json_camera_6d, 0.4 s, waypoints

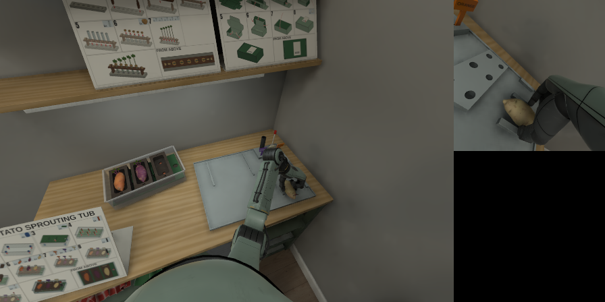R 320 183 880, 6 83 55, 98 -17 15, 32, tips 19 21 148, 20 92 150, 8 52 89, -13 48 79. Base. Camera 798, 0 -70 -71
{"arm": {"position": [0.320, 0.183, 0.880], "rotation": [-0.213, -0.533, 0.819, 0.975, -0.165, 0.146], "gripper": 0.032, "thumb": [0.019, 0.021, 0.148], "index": [0.020, 0.092, 0.150], "middle": [0.008, 0.052, 0.089], "ring": [-0.013, 0.048, 0.079]}, "base": [0.000, 0.000, 0.000]}

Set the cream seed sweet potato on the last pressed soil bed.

{"arm": {"position": [0.320, 0.184, 0.882], "rotation": [-0.216, -0.529, 0.821, 0.974, -0.170, 0.146], "gripper": 0.027, "thumb": [0.020, 0.025, 0.148], "index": [0.020, 0.088, 0.150], "middle": [0.008, 0.052, 0.089], "ring": [-0.013, 0.048, 0.080]}, "base": [0.000, 0.000, 0.001]}
